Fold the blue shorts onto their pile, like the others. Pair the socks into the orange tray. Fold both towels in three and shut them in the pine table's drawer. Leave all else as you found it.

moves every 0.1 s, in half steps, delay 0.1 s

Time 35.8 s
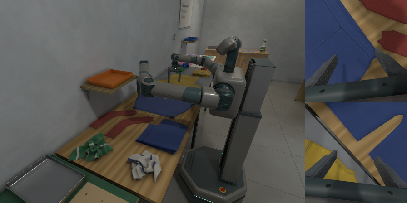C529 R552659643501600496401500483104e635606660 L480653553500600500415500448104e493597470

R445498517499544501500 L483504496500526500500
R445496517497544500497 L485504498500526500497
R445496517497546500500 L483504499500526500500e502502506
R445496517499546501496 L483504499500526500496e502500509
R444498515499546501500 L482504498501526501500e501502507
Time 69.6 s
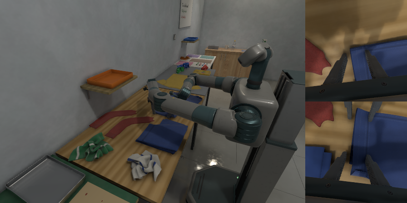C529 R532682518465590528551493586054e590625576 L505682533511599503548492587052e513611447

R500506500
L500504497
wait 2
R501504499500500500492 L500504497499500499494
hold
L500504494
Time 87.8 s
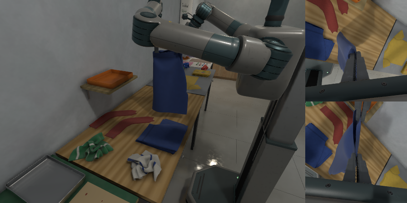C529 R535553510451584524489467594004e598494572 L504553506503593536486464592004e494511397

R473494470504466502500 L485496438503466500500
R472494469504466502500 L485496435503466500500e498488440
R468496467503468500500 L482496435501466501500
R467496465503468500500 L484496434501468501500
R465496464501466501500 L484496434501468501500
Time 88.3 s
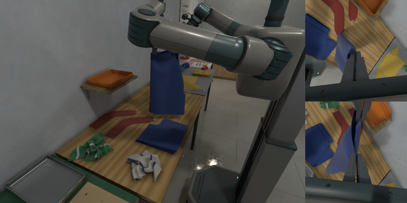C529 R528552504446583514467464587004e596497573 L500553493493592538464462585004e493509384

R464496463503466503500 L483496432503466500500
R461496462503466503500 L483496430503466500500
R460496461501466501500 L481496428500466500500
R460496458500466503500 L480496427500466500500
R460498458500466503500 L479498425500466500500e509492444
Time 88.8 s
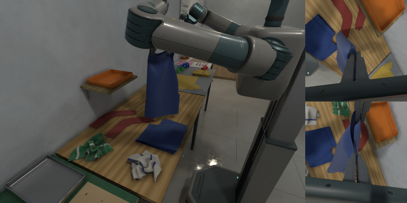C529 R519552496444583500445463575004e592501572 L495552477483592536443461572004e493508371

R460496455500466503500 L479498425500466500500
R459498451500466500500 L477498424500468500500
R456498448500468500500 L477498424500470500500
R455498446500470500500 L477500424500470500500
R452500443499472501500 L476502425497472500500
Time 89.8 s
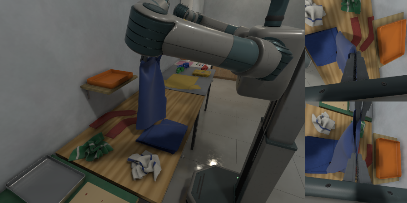C529 R499553474449583477419463546004e576509562 L484554447470592526418461543004e499508346

R484498476 L493500471
hold
L504498499499498501500
hold
L504496502
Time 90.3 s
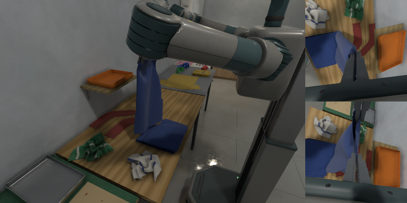C529 R496553471449582475418463543004e574510560 L483554443469592524417461540004e499508344

hold
hold
hold
R505496503 L504496502
hold
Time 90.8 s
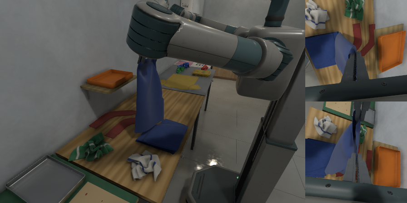C529 R496553471449582475418463543004e574510560 L483554443468592524417461540004e499508344

L505496503
hold
hold
hold
hold
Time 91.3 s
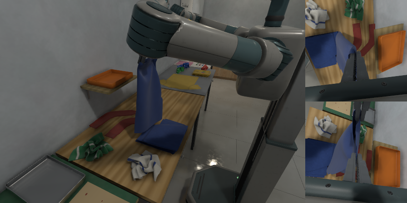C529 R497553471449582475418463543004e574510560 L483554444468592524417461540004e499508344

hold
hold
hold
hold
hold
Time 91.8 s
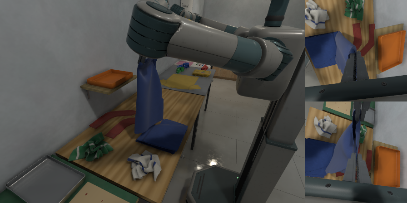C529 R497553471449582475418463543004e574510560 L483554444468592524417461540004e499508344

hold
hold
hold
hold
hold
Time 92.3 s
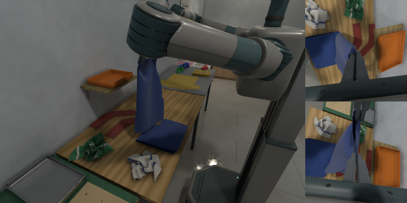C529 R497553471449582475418463543004e574510560 L483554444468592524417461540004e499508344

hold
hold
hold
hold
hold
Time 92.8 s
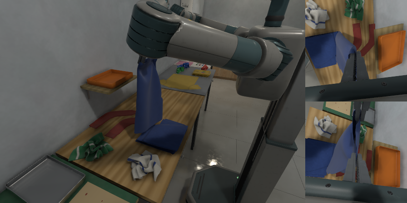C529 R497553471449582475418463543004e574510560 L483554444468592524417461540004e499508344

hold
hold
hold
hold
hold
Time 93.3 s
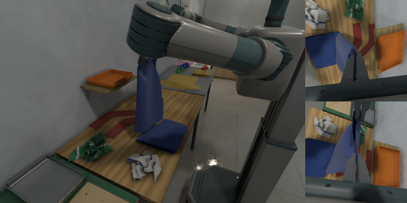C529 R497553471449582475418463543004e574510560 L483554444468592524417461540004e499508344

hold
hold
hold
hold
hold
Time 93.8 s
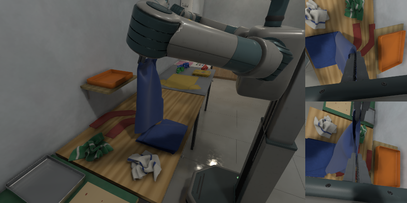C529 R497553471449582475418463543004e574510560 L483554444468592524417461540004e499508344

hold
hold
hold
hold
hold
hold
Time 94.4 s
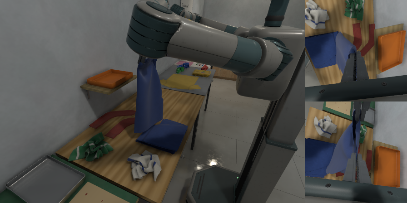C529 R497553471449582475418463543004e574510560 L483554444468592524417461540004e499508344

hold
hold
R497500505 L496500504
R490506509 L488506508
R478512514e496510498 L478512514
R471518518503498500500 L471518518
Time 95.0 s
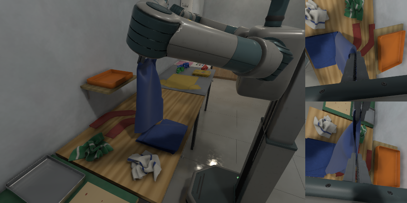C529 R495554473449582475418463543004e574511561 L481555445469592524417461540004e499509345

R465522521 L465522521
R465526521 L463526519
R468530518 L466530516
R474532515500500500500 L475534514500500500500
R491534508 L493534507
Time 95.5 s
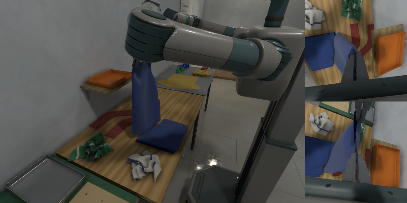C529 R488560476450583475417463542004e573515560 L474560448469592524417461540004e497513348

R511532498499500499500 L511532498500500497500
R532528488499500496500 L530526489499500496500
R543520483498500494500 L543518483498498494500
R549514480498500494500 L551514479496498493500
R551510479496500493500 L552512478496500493500e503500489
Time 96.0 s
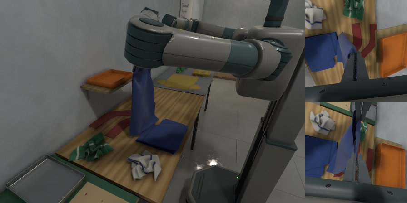C529 R491566475452584474417465543004e573518561 L477566447471593523416464540004e497516347

R552510478496500493500 L552512478496500493500e505496488
R552510478496500493500 L549510477496500493500
R552514478498500491500 L551512479495500491500
R552514480498498491500 L551514479496500490500
R551516479496498490500 L551516479496500490500
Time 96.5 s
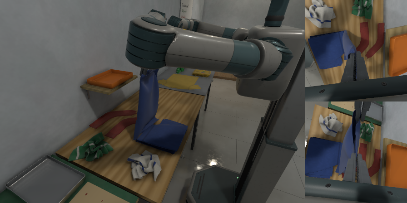C529 R501569470456585472415470544004e573518562 L487569442476595521414469541004e498515344

R551518479495500491500e501504501 L551518479496500490500
R551520479495500488500e501508504 L551520479495500488500
R549522480495500488500e500510503 L551522479494500490500
R549522480495500488500 L549522480495500488500
R549524480495500488500 L548524479495500488500
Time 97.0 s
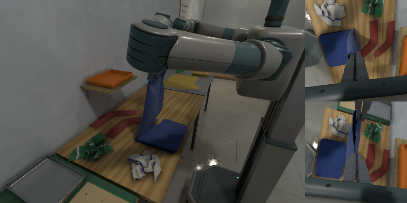C529 R510573465462587470413478545004e573520562 L497574437483597518412477542004e498517341

R549524480495500488500 L546524480494500487500
R546524480494498487500 L548526479494500487500
R546526480494498487500 L546526480494500487500
R545528481494500487500 L546528480494500487500
R545530481495500488500 L545530481494500487500
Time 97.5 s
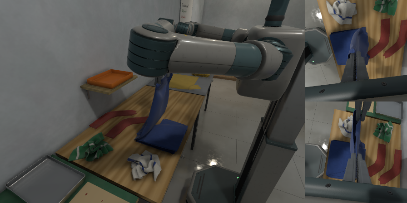C529 R520579461470589466412487545004e572524562 L506580433491599514411486542004e499520340

R545530481495500488500 L543530483494500490500
R545532481495500488500 L543530483494500490500
R543532483495500488500 L543532483495500488500
R542532484495500488500 L542534484495500488500
R542534484494498487500 L542534484495500488500e499516499
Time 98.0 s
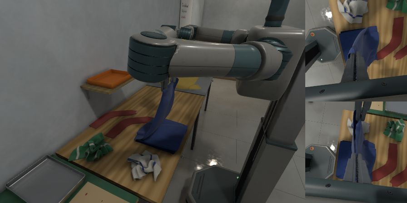C529 R528586457477590463411496546004e572529562 L515587429499600510410495543003e498523339

R542536484494500487500 L539534484495500488500e500512503
R539536484494500490500e501530501 L539536484494500487500e499514501
R539536484494500490500e501530501 L539536484494500487500e497522497
R538536485494500490500e503530503 L539538484495500488500
R538538485495500488500 L538538485495500488500
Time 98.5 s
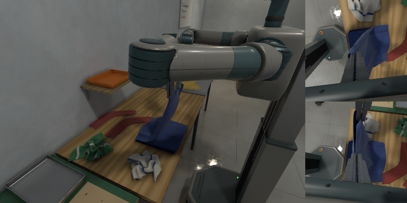C529 R536594453484590459411505546004e571535562 L522595425508600506410505543003e498527339

R536540487495500488500 L535540485494500490500
R536540487495500488500 L533538486494500490500
R533538486495500488500 L533538486494500490500
R530534489495500491500 L529534490496500490500
R522526491496500493500 L523526493
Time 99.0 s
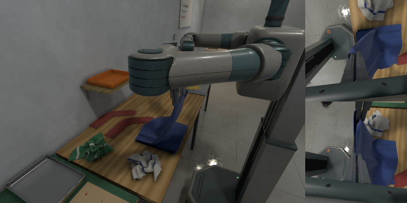C529 R542603450491589456412514545004e571543561 L529603422515599502410513542003e498532339

R514516495 L514516495499500496500
hold
R506500500
hold
hold
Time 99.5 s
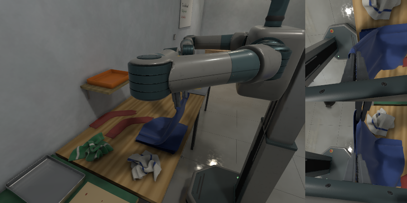C529 R544605449493589454412517545004e571545561 L531606421518598501411516542003e498534339

hold
hold
L504498502
hold
R503498503
R503498503499500499500
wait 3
R511498498497500497500 L510498499497500497500
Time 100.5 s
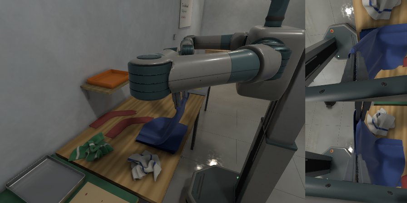C529 R544606449494589454413518545004e572545562 L531606421518598501411516542003e498534339

R520498495498500494500 L519498497496500493500
R532500493495500488500 L532500493494500487500
R540500491494500484500 L540500491491500484500
R546500488491500481500 L546500488491500481500
R547500487490498480500 L547500487490500480500
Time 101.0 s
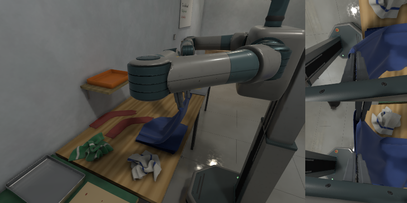C529 R551606447502587450415527544004e573548562 L537607419527596496413527541003e497535340

R547500487490498480500 L547500487490500480500
R549502486490500480500 L550500487490502480500
R547500487490500480500 L549500489490502480500e494510514
R547500487490500480500 L546500488490500480500e495510512
R542500490491500481500 L540500491493500483500e497510508
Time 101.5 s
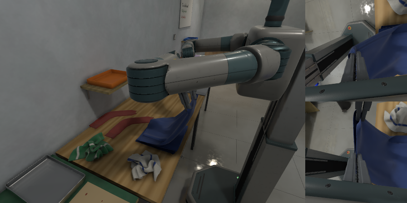C529 R559606445513582445419541542004e574553563 L546607417540591490417540540003e496537343

R533500492492500485500 L533498492494500487500e497508505
R522498494
L511498498498500494500
hold
hold
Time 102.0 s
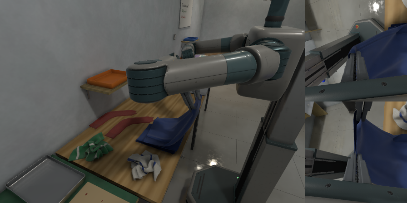C529 R563607444518580442422547540004e575556563 L549607416546588487420547538003e496539343

L504498499500500500500
hold
hold
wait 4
R506498500
R511500498499504499500e505498506 L507500499499504499500
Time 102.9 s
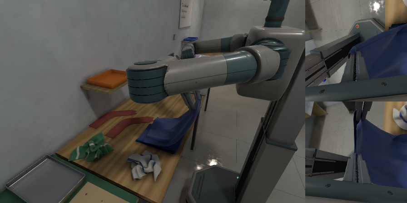C529 R563606444518580442422547540004e575556563 L550607416545588488420547538003e496539343

R522500494498510494500 L513500499497508497500
R533502489496516493500 L519502497496514496500
R542504487495520491500 L521504497496520493500
R532506493498518494500 L514506501497518497500
R513508499500514500500 L501510504501514501500
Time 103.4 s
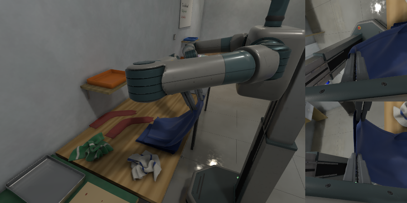C529 R568607442515578439428551547004e578557565 L552608415547586481426550545003e494540348

R487508509505506509500 L482508510505504509500
R467508514509498513500 L468508512508498515500
R454506520510494518500 L459506515512492519500
R449506521512492519500 L457506517512492519500
R448506522510492518500 L457506517510492518500
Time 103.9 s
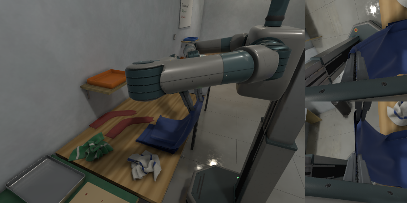C529 R563609444509581443425543550004e577555565 L547610417540591485422542547003e495539347

R449508524509492516500e493476498 L456506520509492516500
R449512524508494515500e495482497 L456510520508492515500
R452514524506494513500 L456514520508494515500
R453518523506494513500 L458518519506494513500
R455520521506494513500 L458522519506496513500
